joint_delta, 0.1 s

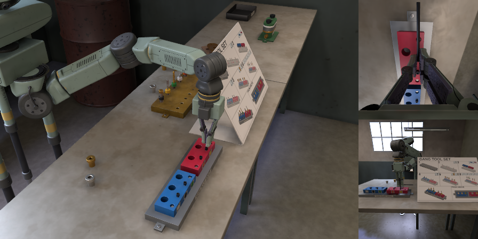R joints -42 114 93 66 67 97 -116, 831 76 92, 0 0 -100, 100 2 0, 4. Torso joints 570. Base. Camera 1118 -764 767, -34 75 -56, 91 41 -1

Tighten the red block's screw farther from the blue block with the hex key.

R505480475493528518807496 B500500500
